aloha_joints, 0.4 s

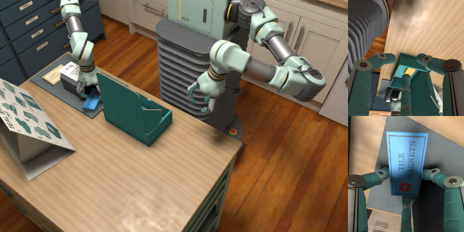R joints 97 40 -114 99 -111 83 -50, 509 -228 32, 0 0 -100, -11 -99 0, 57, tips 0 -38 146, 29 20 146, -30 18 145. L joints 78 59 -59 125 -121 118 76, 409 236 182, 9 -24 -97, 65 75 -13, 44, tips 0 30 146, 26 -15 147, -26 -15 146. Torso joints 315. Base. Camera 1082 609 1031, -51 -38 -77, -58 81 -1
[1.366, 1.030, -1.030, 2.182, -2.119, 2.051, 1.334, 0.31, 0.000, 0.030, 0.146, 0.026, -0.015, 0.147, -0.026, -0.015, 0.146, 1.694, 0.704, -1.986, 1.724, -1.944, 1.445, -0.880, 0.40, 0.000, -0.038, 0.146, 0.029, 0.020, 0.146, -0.030, 0.018, 0.145, 0.315, 0.000, 0.000, 0.000]

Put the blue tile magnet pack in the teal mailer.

[1.366, 1.030, -1.030, 2.182, -2.119, 2.051, 1.334, 0.32, 0.000, 0.030, 0.147, 0.027, -0.015, 0.147, -0.026, -0.015, 0.146, 1.864, 0.720, -1.962, 1.749, -1.862, 1.596, -0.966, 0.29, 0.000, -0.020, 0.141, 0.016, 0.003, 0.140, -0.019, 0.009, 0.142, 0.315, 0.000, 0.000, 0.000]
